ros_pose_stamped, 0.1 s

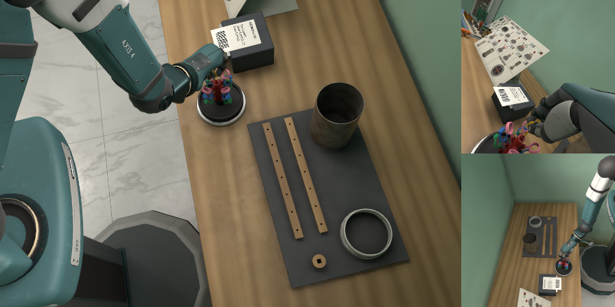R 428 320 157, 15 23 -96, 82 51 25, 0, tips 14 42 123, 24 52 125, 6 53 125. Base. Camera 418 -187 945, 1 36 -93, 97 -22 -8
pose: {position: {x: 0.4284, y: 0.3203, z: 0.1572}, orientation: {x: 0.475, y: 0.869, z: 0.137, w: 0.010}}
gripper: {position: 0.0000}
thumb: {thumb_x: 0.0144, thumb_y: 0.0424, thumb_z: 0.1234}
index: {index_x: 0.0241, index_y: 0.0517, index_z: 0.1247}
middle: {middle_x: 0.0059, middle_y: 0.0531, middle_z: 0.1246}
base: {forward: 0.0000, left: 0.0000, turn_left: 0.000}

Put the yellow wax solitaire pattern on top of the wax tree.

pose: {position: {x: 0.4284, y: 0.3205, z: 0.1551}, orientation: {x: 0.475, y: 0.869, z: 0.138, w: 0.009}}
thumb: {thumb_x: 0.0148, thumb_y: 0.0475, thumb_z: 0.1216}
index: {index_x: 0.0225, index_y: 0.0488, index_z: 0.1234}
middle: {middle_x: 0.0060, middle_y: 0.0504, middle_z: 0.1235}
base: {forward: 0.0000, left: 0.0000, turn_left: 0.001}
